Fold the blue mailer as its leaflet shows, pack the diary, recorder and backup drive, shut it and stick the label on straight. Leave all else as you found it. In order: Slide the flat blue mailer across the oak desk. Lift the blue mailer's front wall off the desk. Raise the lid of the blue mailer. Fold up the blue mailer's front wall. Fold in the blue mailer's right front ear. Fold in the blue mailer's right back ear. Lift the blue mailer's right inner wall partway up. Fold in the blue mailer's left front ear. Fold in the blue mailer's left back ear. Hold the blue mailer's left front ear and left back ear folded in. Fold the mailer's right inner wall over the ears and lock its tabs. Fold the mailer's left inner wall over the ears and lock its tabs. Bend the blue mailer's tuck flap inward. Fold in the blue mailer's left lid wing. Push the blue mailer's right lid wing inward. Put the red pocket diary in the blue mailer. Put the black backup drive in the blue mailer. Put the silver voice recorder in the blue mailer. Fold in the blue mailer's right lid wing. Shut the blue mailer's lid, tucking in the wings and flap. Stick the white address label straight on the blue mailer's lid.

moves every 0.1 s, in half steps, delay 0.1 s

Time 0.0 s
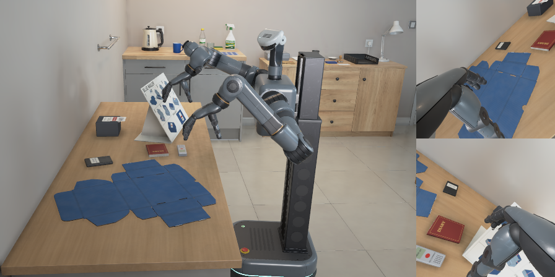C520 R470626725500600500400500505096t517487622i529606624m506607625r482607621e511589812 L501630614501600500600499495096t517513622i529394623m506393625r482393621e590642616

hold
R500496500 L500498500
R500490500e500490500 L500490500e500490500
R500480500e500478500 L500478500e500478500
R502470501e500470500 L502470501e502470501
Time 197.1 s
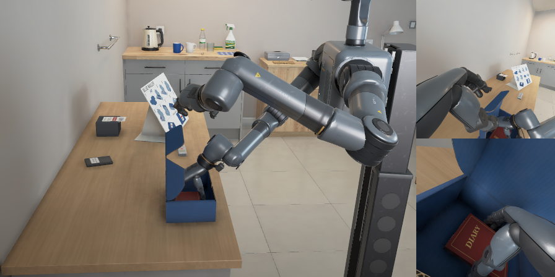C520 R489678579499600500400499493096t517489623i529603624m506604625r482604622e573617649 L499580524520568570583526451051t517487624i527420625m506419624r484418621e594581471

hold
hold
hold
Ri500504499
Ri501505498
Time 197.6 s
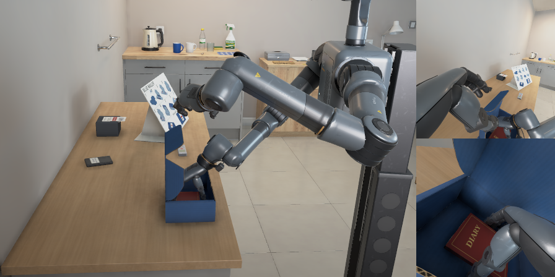C520 R489678579499600500400499493096t517488622i529602625m506607624r482606621e573617649 L499580524520569570583526451051t517487624i527420625m506419624r484418621e594581471

hold
Ri500502499m500501500
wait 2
Ri500504499
Ri500505498
Rm500500499
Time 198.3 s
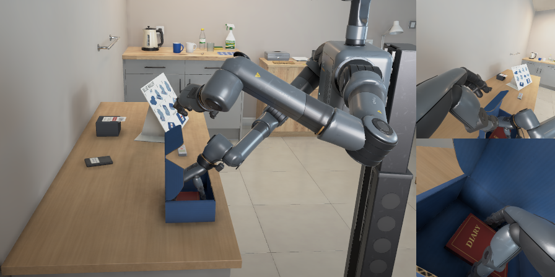C520 R489678579499600500400499493096t517488622i529603625m506607625r482606621e573617649 L499580524520569570583526451051t517487624i527420625m506419624r484418621e594581471

Ri500502499m500499500
R500496500 L499500504t500503500i500497500m500497500r500498500
R500484500 L501500517495502504500t500509500i501491500m500492500r499492500
R502468501 L499500535491504506500t500514500i501486500m500487500r499487500
R502444501 L497500555486506510500t500516500i501485500m500484500r499484500
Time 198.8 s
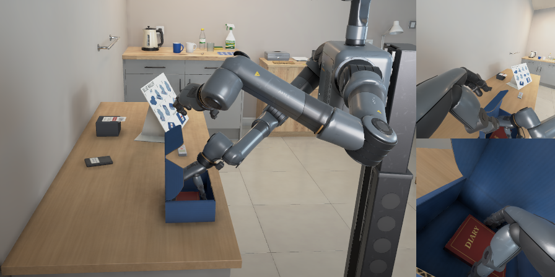C520 R489676579499600500400499493096t517488622i529601625m506606625r482606621e573617649 L499581526519570568582526450063t517493624i527414625m506414625r484413621e594581471

R507424504e487490523 L497498567482506512500t500516498i501486499m500483500r499484500
R520416510501496498500 L498498554486504510500i501491499
R538424518501490498500 L500500533491502506500i501495499
R562440526501486498500 L500500514
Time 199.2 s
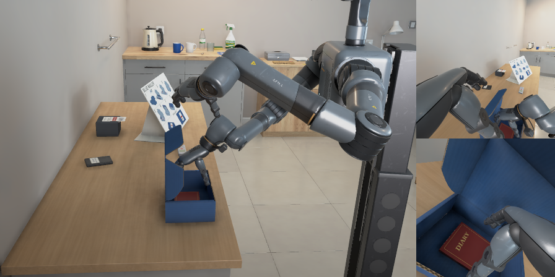C520 R492660581500600500400500491096t517488622i529601625m506606625r482606621e571616654 L498581537517578560579526444096t517510622i529396624m506395625r482395621e590578471

R574458537498484499500
R569468548496480499500
R551472557494478498500
R524470566488474497500e531486585
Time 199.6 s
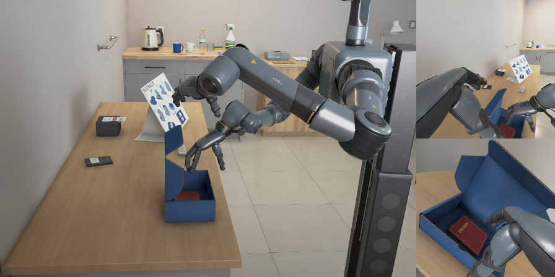C520 R505651588499600498402499479096t517488622i529601625m506606625r482606621e579619668 L498581538516579559578526444096t517511622i529396624m506394625r482395621e590578471

R504466570483470496500
R496464572483468496500
R492462574483468496500
R492460574482468498500
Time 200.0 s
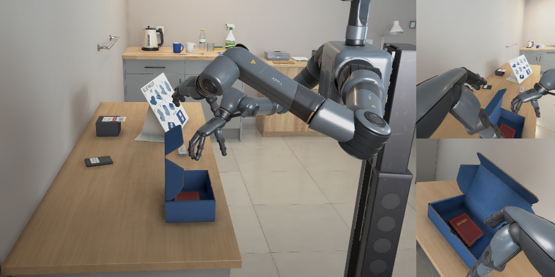C520 R508643604504599487410497456096t517488622i529601625m506606625r482606621e585614686 L498581538516579559578526444096t517511622i529396624m506394625r482395621e590578471

R491458573481470497500
R485450567479474496500
R479436558477480495500
R473422549476488494500
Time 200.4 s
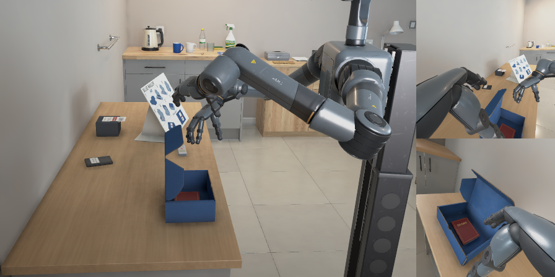C520 R505633618510596474421492439096t517488622i529601625m506606625r482606621e589605700 L498581538516579559578526444096t517511622i529396624m506394625r482395621e590578471

R469410544475494491500
R467406540473494490500
R468406539473494490500
R468406539473496490500
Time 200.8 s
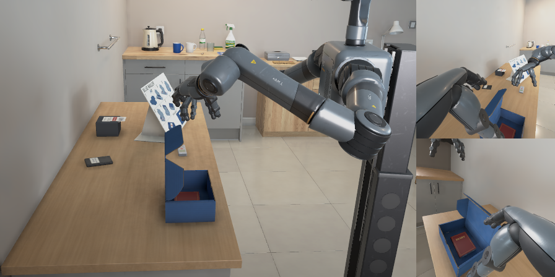C520 R499614627518588456424484437096t517488622i529601625m506606625r482606621e586597704 L498581538516579559578526444096t517511622i529396624m506394625r482395621e590578471

R466408537473496490500
R466408537474496488500
R469412537476496489500
R473422530478496493500
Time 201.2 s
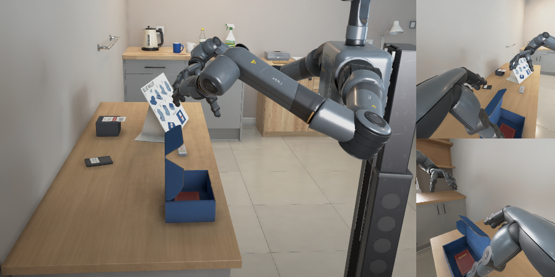C520 R493595634525578443424479438096t517488622i529601625m506606625r482606621e579592702 L498581538516579559578526444096t517511622i529396624m506394625r482395621e590578471

R479440525483496493500
R487464516489498495500
R494484506
hold
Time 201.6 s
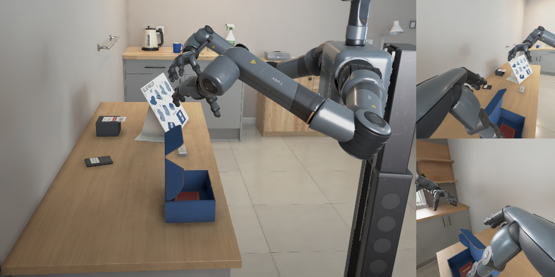C520 R488582639530568434425475439096t517488622i529601625m506606625r482606621e573588699 L498581538516579559578526444096t517511622i529396624m506394625r482395621e590578471

hold
hold
hold
B500500497
B502500490
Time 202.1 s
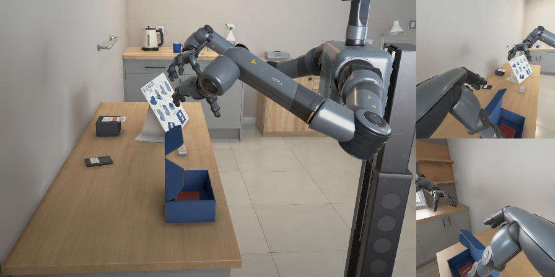C520 R488581639530568434425475440096t517488622i529601625m506606625r482606621e572588699 L498581538516579559578526444096t517511622i529396624m506394625r482395621e590578471

B504500478
R499500504 L499500504500502500500 B506500467
B508500457
R500502507 B510500449
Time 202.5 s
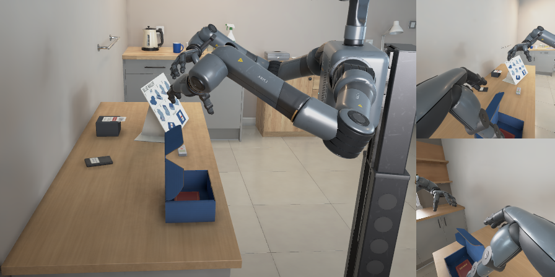C520 R489581646526569432421475444096t517488622i529601625m506606625r482606621e577588703 L494581546520579558575526439096t517511622i529396624m506394625r482395621e582578474

B512499440
L499500502 B513499433
B514499428
R501500503 B515499426
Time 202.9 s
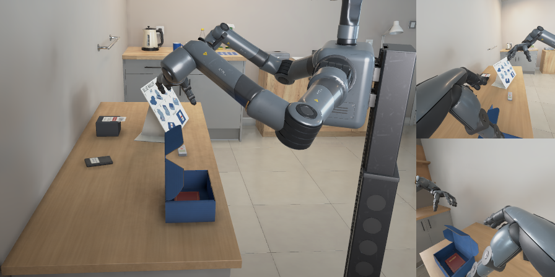C520 R498581676512569428412475461096t517488622i529601625m506606625r482606621e592588712 L482581576531579553561526425096t517511622i529396624m506394625r482395621e557578486

B515499422
R502500501 B516499419
B516499420
B516499420
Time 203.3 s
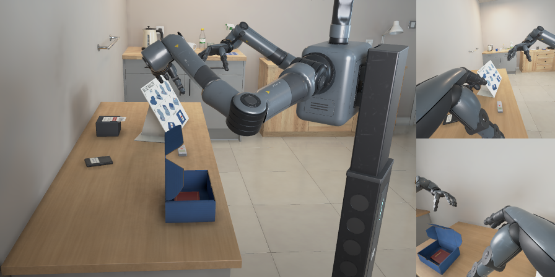C520 R514581707495568427405475482096t517488622i529601625m506606625r482606621e614588720 L476581614543579544542526413096t517511622i529396624m506394625r482395621e528578508

B515499423
B514499428
B512499435
B511499441
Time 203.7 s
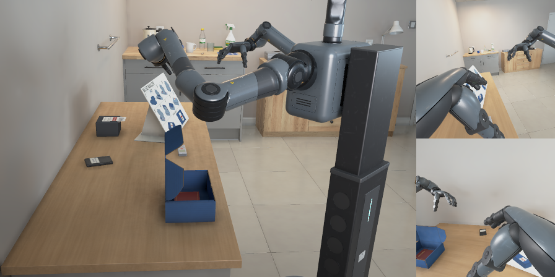C520 R537581733479568430403475504096t517488622i529601625m506606625r482606621e638588722 L478581650551579533521526406096t517511622i529396624m506394625r482395621e505578536

B510499449
R499498497 B509499458
L499500497 B507499469
R497500498 B504499478
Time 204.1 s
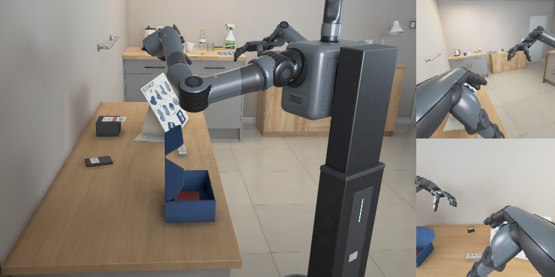C520 R554581746469568434405475518096t517488622i529601625m506606625r482606621e654588721 L484581673556579525507526404096t517511622i529396624m506394625r482395621e493578558

B502499489
R499498494 L499498494 B504499493
B513499485
L499502502 B526499468
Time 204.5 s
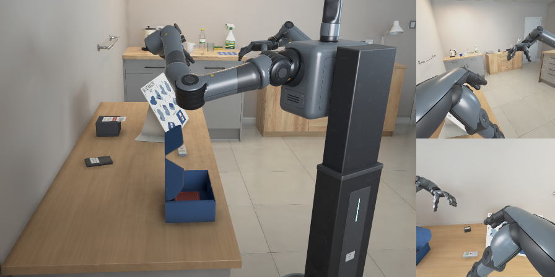C520 R559581749466569435406474522096t517488622i529601625m506606625r482606621e658588720 L486580679556579524503526404096t517511622i529396624m506394625r482395621e490578565

B539498452
R501510520 L499506521 B548497442
B553497436
L504500505 B553497436
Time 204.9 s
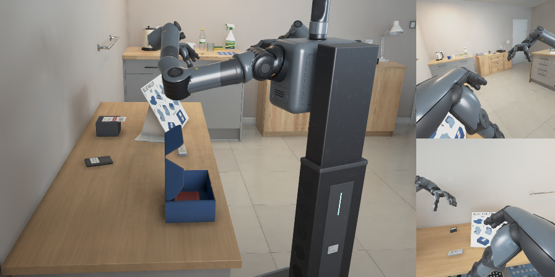C520 R573581772457569441410475536096t517488622i529601625m506606625r482606621e666588727 L490581714560579514488526404096t517511622i529396624m506394625r482395621e478578596

B550497441
B542498450
B531499463
R499496494 B518499479
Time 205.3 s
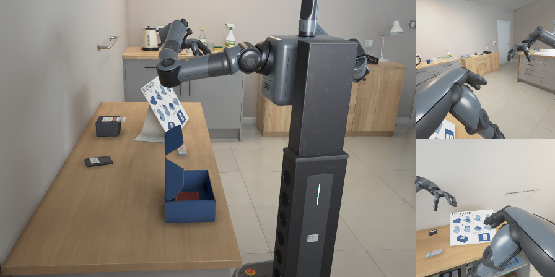C520 R593582795447568449418475551096t517488622i529601625m506606625r482606621e677588734 L502581752561579503472526408096t517511622i529396624m506394625r482395621e469578640

R497494491 L498496489
R494492487 L495494485
R496494488
hold
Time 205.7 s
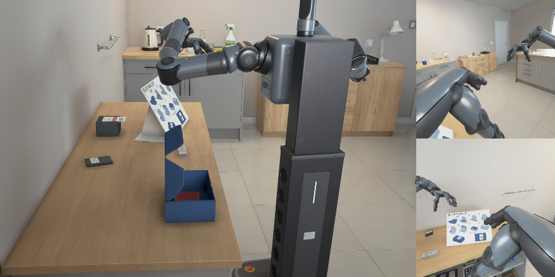C520 R595581798446568450419475553096t517488622i529601625m506606625r482606621e679588736 L503581756561579503470526408096t517511622i529396624m506394625r482395621e468578648

hold
hold
hold
hold
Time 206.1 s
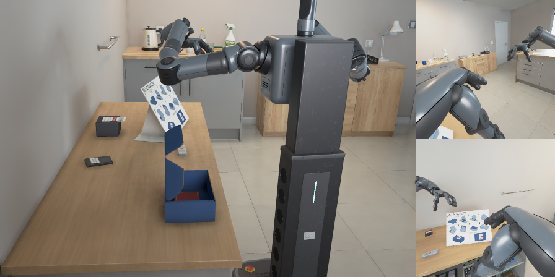C520 R596582798446568450419475553096t517488622i529601625m506606625r482606621e679588736 L504581756561579502470526408096t517511622i529396624m506394625r482395621e468578648

hold
hold
hold
hold
